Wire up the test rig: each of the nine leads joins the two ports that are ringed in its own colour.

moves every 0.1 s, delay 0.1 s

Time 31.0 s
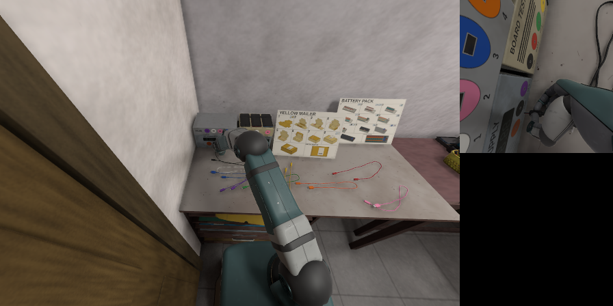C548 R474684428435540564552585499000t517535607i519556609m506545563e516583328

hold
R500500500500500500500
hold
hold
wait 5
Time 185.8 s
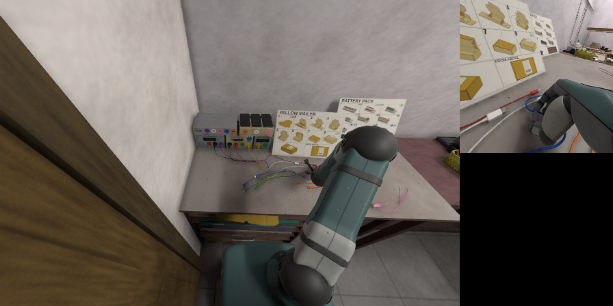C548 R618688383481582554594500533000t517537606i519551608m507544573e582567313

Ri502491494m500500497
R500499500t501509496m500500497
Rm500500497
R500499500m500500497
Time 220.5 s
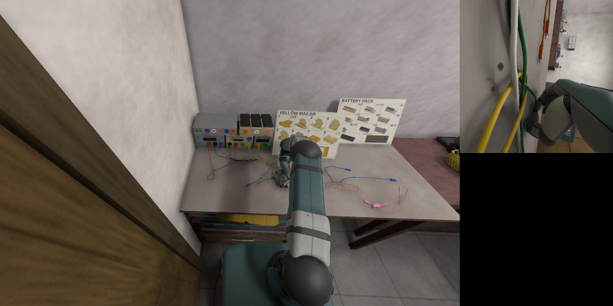C548 R566691361436565460549495413000t518535605i520556608m506543571e566601338

R500486502502498502500t502515491i502484488m500500497
R498477505507494508500t502513493i502486490m500500497
R495473508512489515500t501509495i501490493m500500497
R494475512516484519500t500505497i501493495m500500497
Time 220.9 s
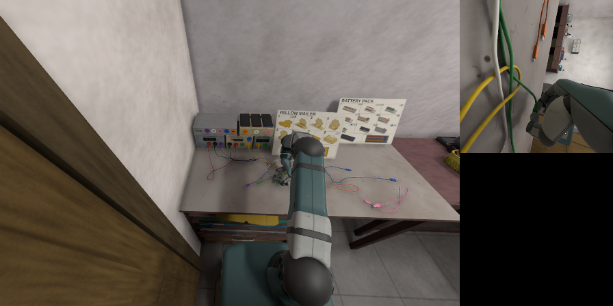C548 R565686362434564460552501415000t518535606i519556608m506544568e565596336

R493481513518480521500t501507496i502491494m500500497
R493486514519478522500t501508496
R493489514519476521500t500506497i501493495m500501498
R493491515519475520500
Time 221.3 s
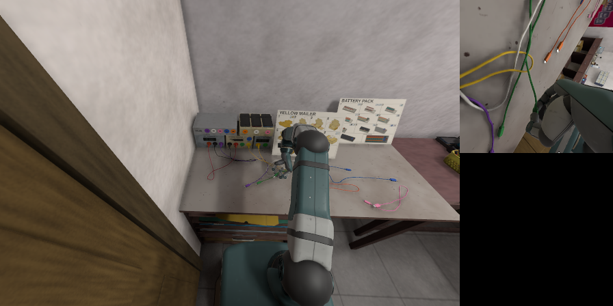C548 R562677367428553455568542439000t518535606i519556608m506544564e563586333

R493493515518474519500m500501499
R493494515518473518500
R494494515518472517500
R495495514517472515500
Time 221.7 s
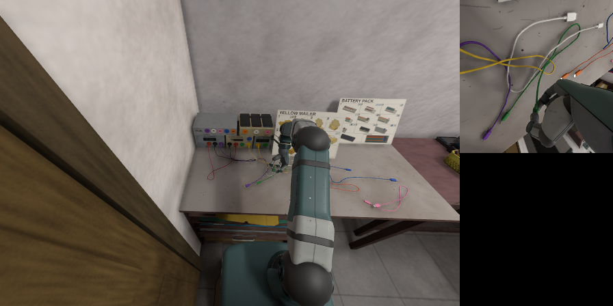C548 R559674373434547442568571480001t518535605i519556608m506545563e560581331

R495496515516471514500i502492495
R495497515516470513500t500507497
R496497515516469512500t500506497
R496497515516469510500t501508496i502490494
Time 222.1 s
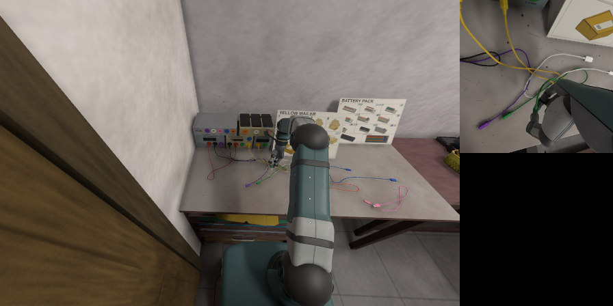C548 R557672379452551429552582524001t518535605i519556608m506545563e558578330

R497498515516468509500t501510495i502488493
R497499515515467508500t502513493i502485491
R498499515515467506500t502516491i502484489
R498499515515467505500t502519490i504482488
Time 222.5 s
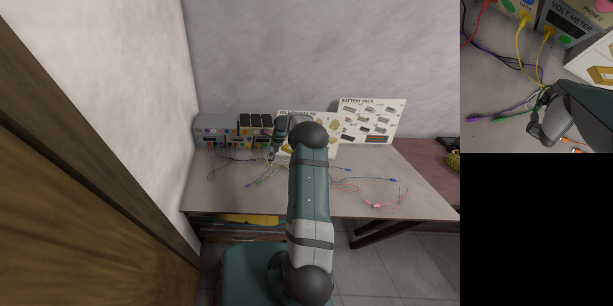C548 R557672385479562425522578559001t518535606i518556608m506545563e555575329

R498500514515467504500t502519489
R498501514514466502500i504481487
R499501513514466501500
R499502512513466499500
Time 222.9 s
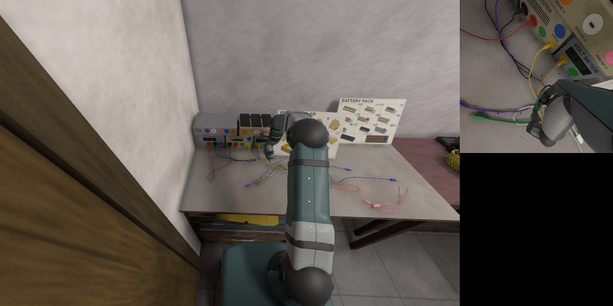C548 R557673391510576436486564575000t517535606i519556609m506545563e552571327

R499502512513466498500
R499502512512465497500
R499502511512465495500
R499503510512465494500
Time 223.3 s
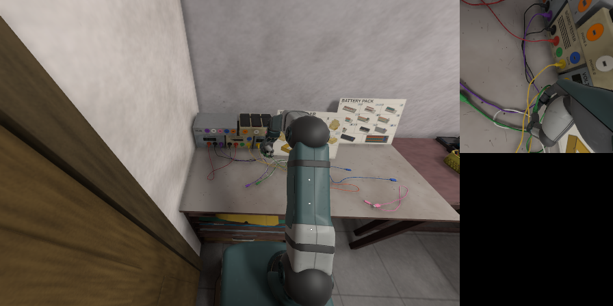C548 R558674397538585463452552570000t517535606i519556609m506545563e550568324

R499503509511466493500
R500503509511466492500t502516491i503483489
R500504509510466490500t502512494i502487492m500501499
R500505508510466489500t502509496i502490494
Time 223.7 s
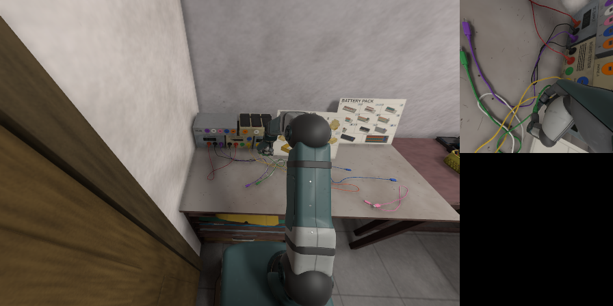C548 R559675403556583499428549548000t517535606i519556609m506545563e548564322

R501505508510467488500
R501506508510467486500i500490494
R502506508509467485500
R502508510509468484500
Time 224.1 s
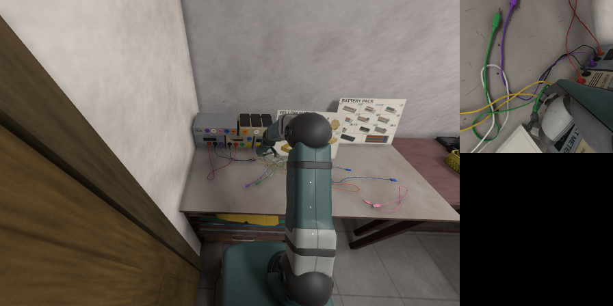C548 R559677407561571534421557523001t518535606i520556609m506546562e547563320

R503509513509469483500
R503510518509471483500
R504512523508475484500
R503511524506482488500
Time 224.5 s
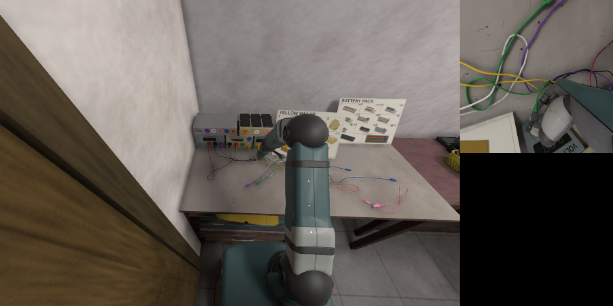C548 R560680414554551567432573498001t518535607i518556609m506546562e547565322

R502509521503490493500t501511494i503489493m500499501
R500505513501496497500t500510495i502490494
R500502506t501510495
Rt501511494i497489493
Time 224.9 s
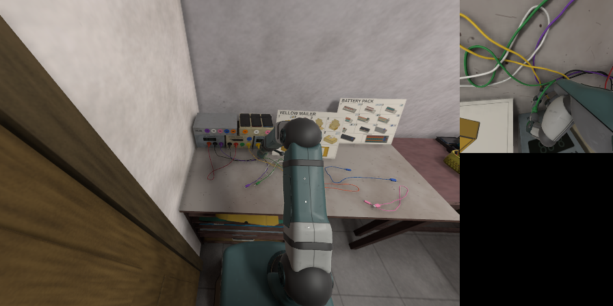C548 R560683423547541578442581491000t517535606i521555609m506545562e548571327

Rt501509495i501490493
hold
Rt501510495i497491494
Ri501490494
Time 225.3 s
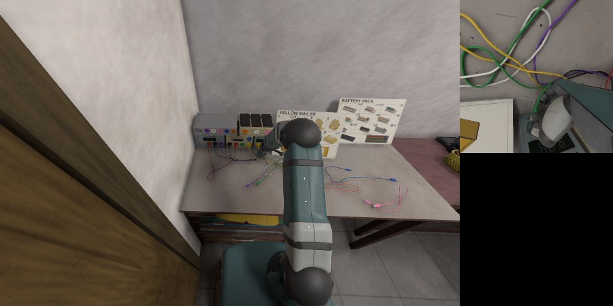C548 R561683423547541578442581491000t517535606i520555609m506545563e548571327

hold
hold
hold
R500499502
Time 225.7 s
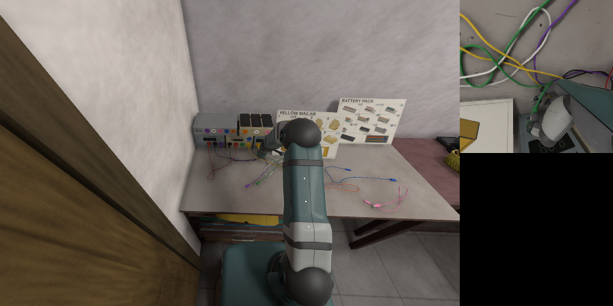C548 R560683423547541578442581492000t517535606i523555609m506545563e548571327

R499498504501499500500
R499498506
R499499506
R500499505500500500500
